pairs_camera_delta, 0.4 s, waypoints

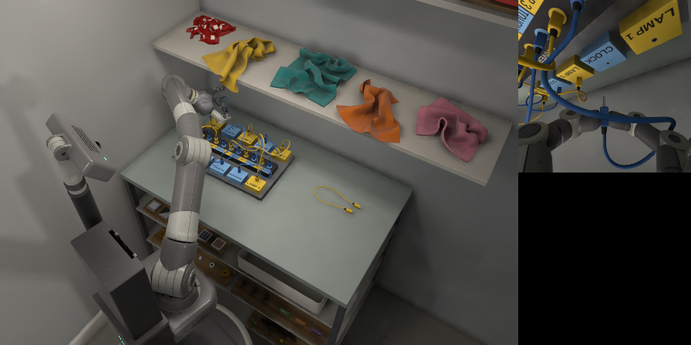R -135 -250 1895, 70 26 67, -29 -75 59, 5, tips 0 -16 157, 30 125 156, 0 13 161, -30 125 156. Base. Camera 1381, 0 -67 -74

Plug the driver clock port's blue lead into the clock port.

position x=+25 y=+33 z=+61 rotation rx=+1.0 ry=+5.2 rz=+1.1 grip=-5 thumb thumb_x=+0 thumb_y=+5 thumb_z=-3 index index_x=+0 index_y=+0 index_z=+0 middle middle_x=+0 middle_y=-11 middle_z=-6 ring ring_x=+0 ring_y=+0 ring_z=+0 | base forward=+0 left=+0 turn_left=+0.0
